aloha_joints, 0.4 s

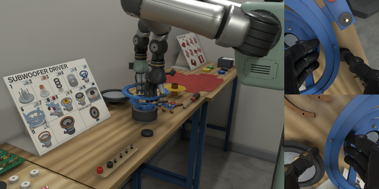R joints 108 10 -124 81 -62 22 26, 589 -70 971, -1 0 -100, -71 70 0, 44, tips 0 -32 145, 23 29 147, 0 30 147, -23 30 146. L joints 106 18 -112 112 -70 8 149, 446 55 973, -1 2 -100, -83 55 1, 44, tips 0 31 145, 23 -29 146, 0 -30 147, -23 -30 147. Torso joints 785. Base. Camera -15 1076 1380, 43 -84 -32, -88 -47 3
[1.848, 0.310, -1.953, 1.957, -1.216, 0.139, 2.602, 0.35, 0.000, 0.031, 0.145, 0.023, -0.029, 0.146, 0.000, -0.030, 0.147, -0.023, -0.030, 0.147, 1.883, 0.171, -2.165, 1.416, -1.085, 0.388, 0.452, 0.35, 0.000, -0.032, 0.145, 0.023, 0.029, 0.147, 0.000, 0.030, 0.147, -0.023, 0.030, 0.146, 0.785, 0.000, 0.000, 0.000]

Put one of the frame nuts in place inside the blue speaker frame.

[1.913, 0.328, -1.904, 1.979, -1.258, 0.214, 2.611, 0.35, 0.000, 0.031, 0.145, 0.023, -0.029, 0.146, 0.000, -0.030, 0.147, -0.023, -0.029, 0.147, 1.958, 0.174, -2.157, 1.434, -1.113, 0.449, 0.455, 0.35, 0.000, -0.032, 0.145, 0.023, 0.029, 0.147, 0.000, 0.030, 0.147, -0.023, 0.029, 0.147, 0.784, 0.000, 0.000, 0.000]
